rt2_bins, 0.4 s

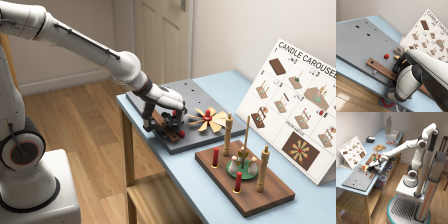R 505 95 842, 1 -1 -100, 100 8 0, 21, tips 24 36 155, 24 97 156, 9 62 105, -14 57 94, -31 56 85. Base. Camera 129 -967 1609, 29 80 -53, 94 -34 0

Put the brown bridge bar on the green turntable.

0 128 128 127 128 128 128 233 128 131 128 128 123 128 128 128 128 128 128 128 128 128 128 128 128 128
